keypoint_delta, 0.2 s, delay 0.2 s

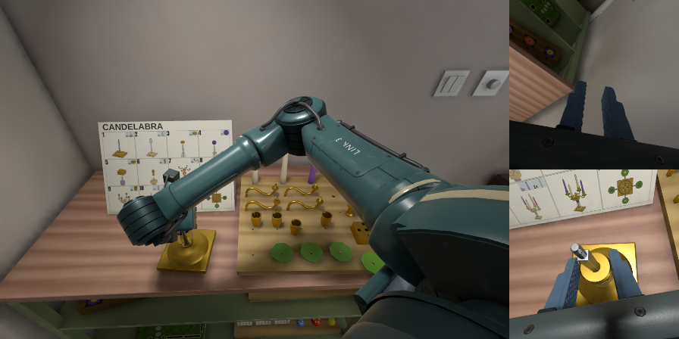R -185 432 365, -7 76 65, 99 0 11, 35. L -493 329 -12, -22 94 28, -80 0 -61, 20. Base. Head -35 37. Camera 564, 0 61 80, 100 0 0

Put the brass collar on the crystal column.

R500502500488500499512500501 L500500500 B500500500
